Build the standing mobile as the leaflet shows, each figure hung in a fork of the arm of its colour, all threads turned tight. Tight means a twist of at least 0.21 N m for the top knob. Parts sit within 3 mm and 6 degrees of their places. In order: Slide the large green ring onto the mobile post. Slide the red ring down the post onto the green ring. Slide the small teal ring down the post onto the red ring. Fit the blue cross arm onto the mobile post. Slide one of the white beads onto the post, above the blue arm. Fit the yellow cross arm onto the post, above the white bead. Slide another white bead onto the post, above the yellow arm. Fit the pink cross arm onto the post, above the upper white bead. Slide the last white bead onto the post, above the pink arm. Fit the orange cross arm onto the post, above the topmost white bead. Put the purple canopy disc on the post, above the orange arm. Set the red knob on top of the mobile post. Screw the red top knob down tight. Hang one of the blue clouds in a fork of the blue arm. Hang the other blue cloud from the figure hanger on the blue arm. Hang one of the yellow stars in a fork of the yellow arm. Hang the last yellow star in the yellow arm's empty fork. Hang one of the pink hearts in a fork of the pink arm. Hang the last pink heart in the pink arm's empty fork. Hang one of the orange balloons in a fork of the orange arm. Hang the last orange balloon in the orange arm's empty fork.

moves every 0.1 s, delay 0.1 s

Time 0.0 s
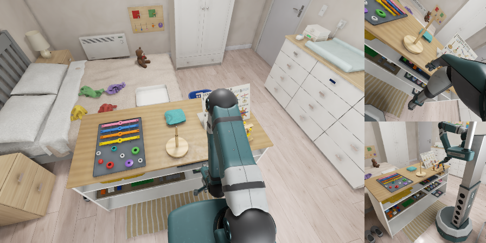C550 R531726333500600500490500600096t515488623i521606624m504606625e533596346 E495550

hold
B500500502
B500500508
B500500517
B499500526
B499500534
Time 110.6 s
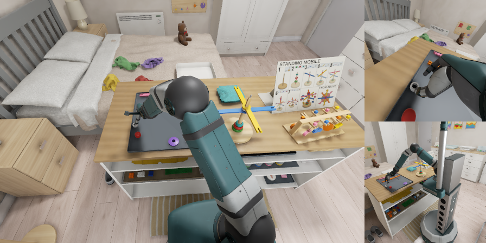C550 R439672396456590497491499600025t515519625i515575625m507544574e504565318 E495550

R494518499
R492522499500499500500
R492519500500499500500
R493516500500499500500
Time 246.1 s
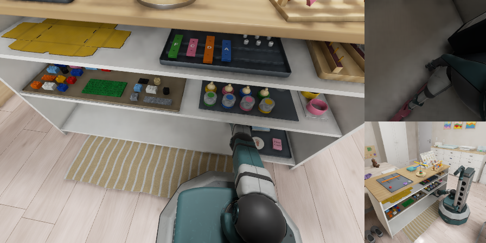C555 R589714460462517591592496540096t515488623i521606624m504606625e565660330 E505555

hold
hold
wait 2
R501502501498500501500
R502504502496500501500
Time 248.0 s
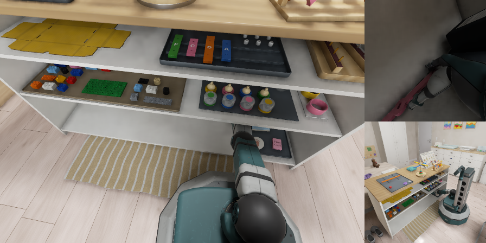C555 R591718460462526589592502539096t515488623i521606624m505606625e566659330 E505555

B498500500
B496500500
Rm498500500 B493500501
B490500501
B487500502
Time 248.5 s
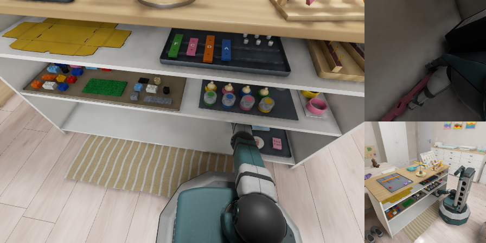C555 R591718460462526589592502539096t515488623i521606624m505607625e566659330 E505555

B486500502
B485500502
B485500502
Rm499499500 B485500502
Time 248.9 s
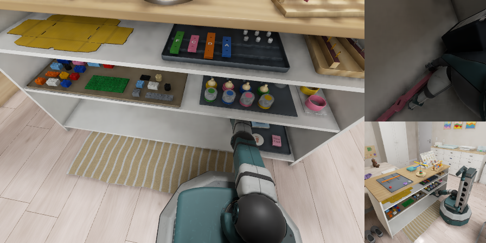C555 R591718460462526589592502539096t515488623i521606624m504607625e566659330 E505555

B487500502
B489500502
B491500501
B494500501
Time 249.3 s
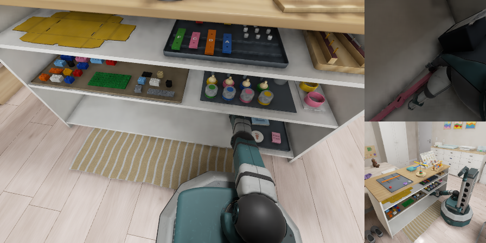C555 R591718460462526589592502539096t515488623i521606624m504607625e566659330 E505555

hold
B498500500
B496500501
B492500502
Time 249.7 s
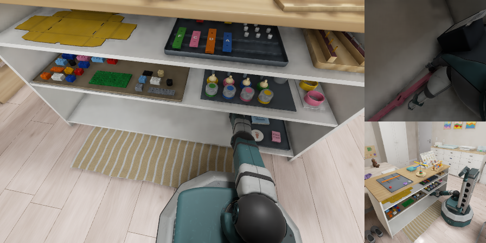C555 R591718460462526589592502539096t515488623i521606624m504607625e566659330 E505555

Rm499499500 B489500503
B487500503
B486500504
B485500504
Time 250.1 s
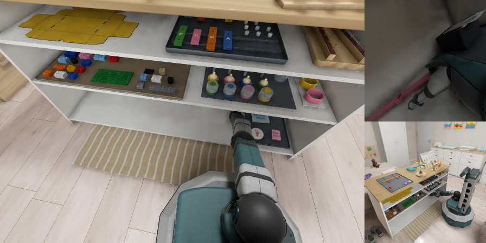C555 R591718460462526589592502539096t515488623i521606624m504607625e566659330 E505555

B485500504
Rm499498501 B486500503
B488500503
B490500503
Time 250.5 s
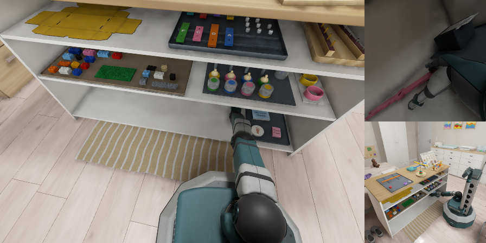C555 R591718460462526589592502539096t515488623i521606624m504607625e566659330 E505555

B493500502
hold
B498500500
Rm499500500 B497500501
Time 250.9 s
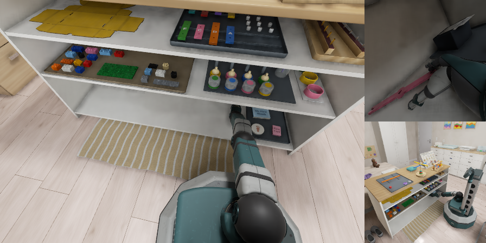C555 R591718460462526589592502539096t515488623i521606624m504606626e566659330 E505555

B493500502
Rm499500499 B490500504
B488500505
B486500506
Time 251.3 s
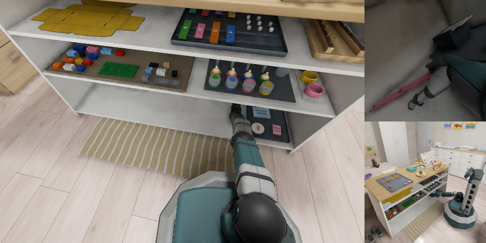C555 R591718460462526589592502539096t515488623i521606624m504606626e566659330 E505555

B485500506
B485500507
Rm501500500 B487500506
B489500505
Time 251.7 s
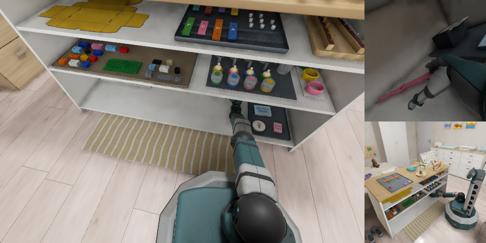C555 R591718460462526589592502539096t515488623i521606624m503606625e566659330 E505555

B491500504
B493500503
hold
hold
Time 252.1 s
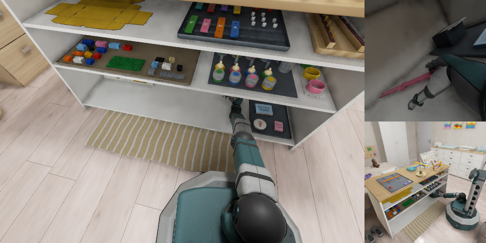C555 R591718460462526589592502539096t515488623i521606624m504606625e566659330 E505555

hold
R498501498
R496502496
R493501494500499500500
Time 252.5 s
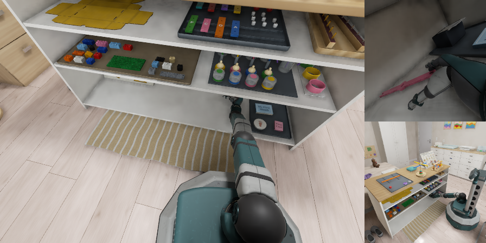C555 R591718460461526589592502539096t515488623i521606624m504606625e566657331 E505555

R490501492
R487500489500499500500
R484500487500498500500
R483499487500498500500
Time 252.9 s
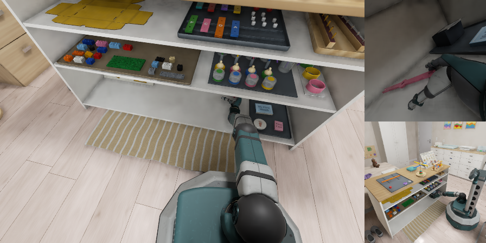C555 R587719457460525588591502540096t515488623i521606624m504606625e566647335 E505555

R483500488500498500500
R484500490500498500500
R485500492
R489499495500499500500
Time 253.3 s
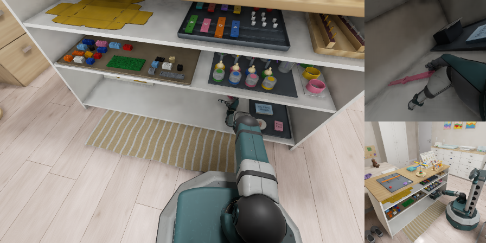C555 R581719451458525587590502543096t515488623i521606624m504606625e565639338 E505555

R493500497500499500500
R497497499
R500494500
R502489501
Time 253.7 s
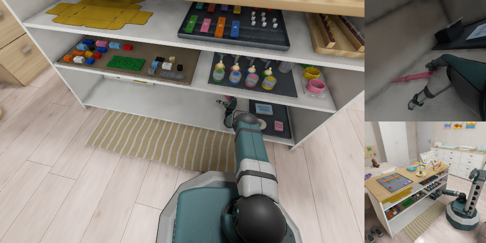C555 R577718450457525587590502544096t515488623i521606624m504606625e564637339 E505555

R503487502
R502488501
R500491501
R500495500
